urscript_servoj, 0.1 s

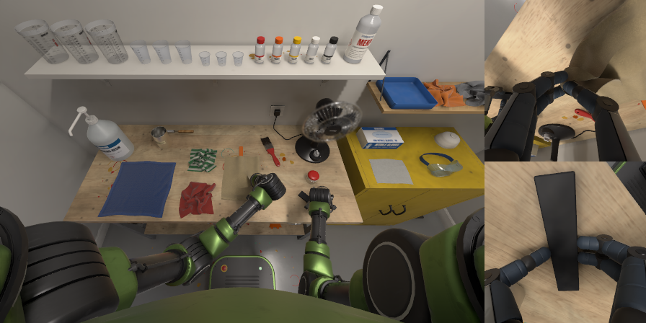R joints 18 -10 92 -24 -48 -142, 423 -365 904, 0 0 -100, -71 71 0, 32, tips 0 -27 130, 12 22 131, -12 22 131. L joints -49 8 91 -39 -90 -85, 448 -94 1017, 13 -16 -98, 71 71 -3, 0, tips 0 4 144, 12 -5 146, -12 -5 146. Torso joints 845. Base. Head 0 58. Camera 102 -2 1836, 53 0 -85, 0 -100 0
servoj([0.3079, -0.1762, 1.6124, -0.4136, -0.8347, -2.4825]) # right
rq_move(190) # right
set_thumb([0.000, -0.027, 0.130]) # right
set_index([0.012, 0.022, 0.131]) # right
set_middle([-0.012, 0.022, 0.131]) # right
servoj([-0.8488, 0.1454, 1.5823, -0.6832, -1.5745, -1.4857]) # left
rq_move(255) # left
set_thumb([0.000, 0.004, 0.144]) # left
set_index([0.012, -0.005, 0.146]) # left
set_middle([-0.012, -0.005, 0.146]) # left
set_torso([0.845])
set_base([0.000, 0.000, 0.0000])
set_head([0.0008, 1.0127])

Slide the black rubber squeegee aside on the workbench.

rq_move(219) # right
set_thumb([0.000, -0.024, 0.128]) # right
set_index([0.012, 0.020, 0.130]) # right
set_middle([-0.012, 0.020, 0.130]) # right
servoj([-0.9282, 0.1526, 1.4795, -0.7117, -1.5485, -1.3635]) # left
set_thumb([0.000, -0.026, 0.123]) # left
set_index([0.012, 0.021, 0.131]) # left
set_middle([-0.012, 0.020, 0.131]) # left
set_base([0.000, 0.000, -0.0002])
